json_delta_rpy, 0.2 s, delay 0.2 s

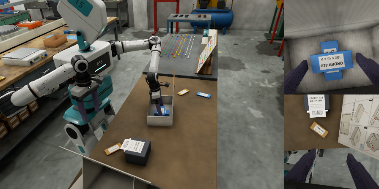R 310 -298 1107, -1 0 -100, 0 -100 0, 76. L 453 189 839, 20 8 -98, 37 -93 0, 119. Base. Camera 917 -849 1700, -42 73 -54, 88 47 -5

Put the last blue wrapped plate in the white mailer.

{"left": {"position": {"x": -3.0, "y": 5.4, "z": 42.4}, "rotation": {"roll": 0.0, "pitch": 0.0, "yaw": 0.3}, "grip": 0.75}}
